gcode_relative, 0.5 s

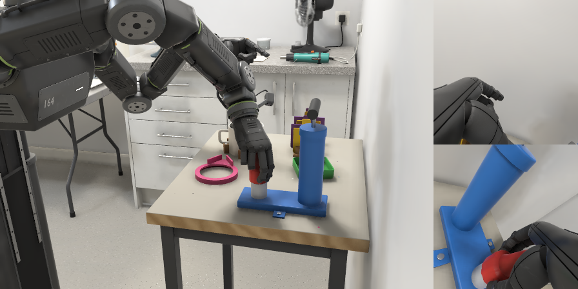R 544 2 919, 0 -1 -100, 53 -85 1, 33, tips 13 13 104, 20 59 105, 5 58 105, -8 34 53, -17 33 48. L 480 263 1105, 55 -71 -43, -83 -51 -22, 61, tips 13 11 103, 13 -89 104, 5 -36 63, -8 -34 56, -18 -33 51. Base. Camera 656 -796 1292, -23 91 -36, 97 23 -3

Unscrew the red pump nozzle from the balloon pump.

T1 G91 G1 X1.7 Y1.5 Z0.1 A0.2 B0.1 C55.5 S17.6
T1 M100 (thumb) 0.1 1.0 0.0
T1 M100 (ring) 0.2 -0.2 -3.1
T1 M100 (little) -0.7 0.9 -2.8
T2 G91 G1 X0.2 Y-0.8 Z0.1 A0.0 B0.0 C0.0 S60.7
